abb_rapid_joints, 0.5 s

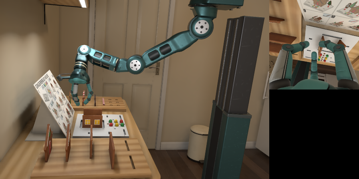R joints 5 49 55 44 -101 105, 619 36 172, -6 6 -100, -15 -99 -5, 33, tips 0 -25 152, 22 13 153, -21 12 152. Torso joints 788. Base. Camera 350 1161 513, 1 -97 -22, -100 -3 7
MoveAbsJ [4.9,49.5,55.0,43.7,-101.0,105.4], vmax, fine, tool0;
g_MoveTo 33.4;
Set_thumb [0.0,-25.2,152.3];
Set_index [21.7,12.5,152.7];
Set_middle [-21.5,12.4,152.0];
Set_torso [788.0];
Set_base [0.0,0.0,0.0];

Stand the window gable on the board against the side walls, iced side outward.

MoveAbsJ [-3.2,53.0,51.1,54.1,-106.5,89.9], vmax, fine, tool0;
g_MoveTo 33.2;
Set_index [21.9,12.5,152.6];
Set_middle [-21.6,12.3,152.0];
Set_base [0.1,0.0,0.0];
